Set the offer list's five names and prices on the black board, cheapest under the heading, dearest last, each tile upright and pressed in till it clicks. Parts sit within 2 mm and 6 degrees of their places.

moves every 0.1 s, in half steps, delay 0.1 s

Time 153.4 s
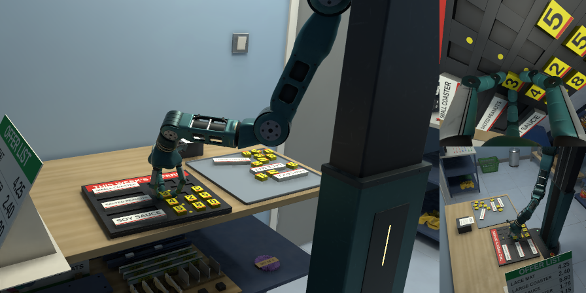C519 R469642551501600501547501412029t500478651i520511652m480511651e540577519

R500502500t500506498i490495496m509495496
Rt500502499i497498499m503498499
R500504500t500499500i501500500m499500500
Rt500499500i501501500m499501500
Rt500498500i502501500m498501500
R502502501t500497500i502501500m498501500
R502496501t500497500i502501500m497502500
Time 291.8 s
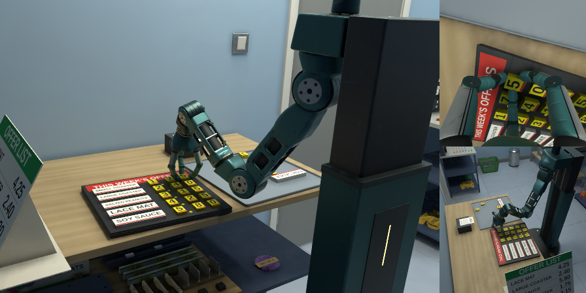C519 R480642588498600502529502404029t500480651i521512651m479512652e529624539

Rt500498500i501501500m499501500
R500504500t500497500i501501500m498501500
Rt500497500i502501500m498501500
R500500500t500497500i503502500m497502500
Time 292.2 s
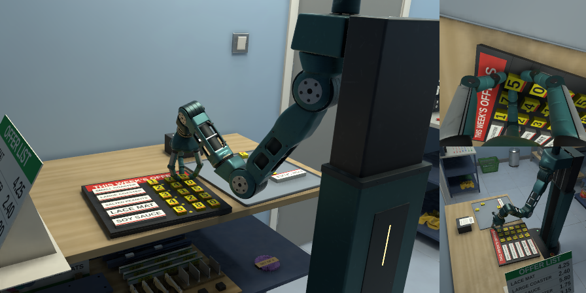C519 R480642588498600502529502404032t500477651i522513651m479512652e529624539

R500494500m496502501
R500488500
R500482500t500499500i499500500
R500482500t500498501i500500501
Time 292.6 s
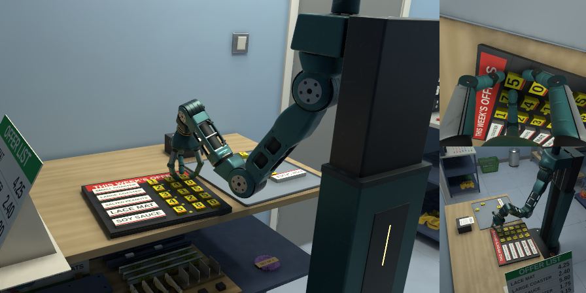C519 R480640588498600502529502404038t500475651i525514651m475514653e528623540

R499488502t500497501
R500494500t500497501
R500496500
R500498500
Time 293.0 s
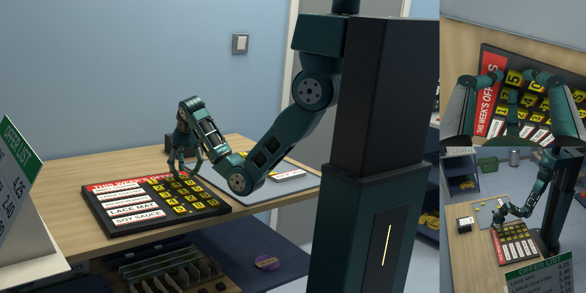C519 R480638588498600502529502404041t500472652i525514652m475514653e527622540

hold
Ri501500500
Rt500502500i498499500m503498500
R500498500t500505500i496498500m505497500
R501494498
R500492496t500505500i496498500m505497500
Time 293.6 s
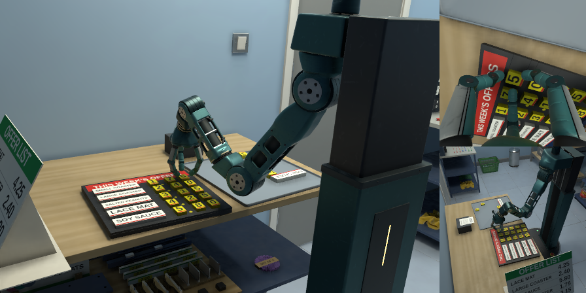C519 R480637588498600502529502404033t500475652i522513652m479512653e527622541

R500494496499500497500t500505500i496498500m505497500
R500498496t500505500i496498500m505497500
R501502496498500499500t500505500i496497500m505497500
R501504498498500499500t500505500i496497500m505497500
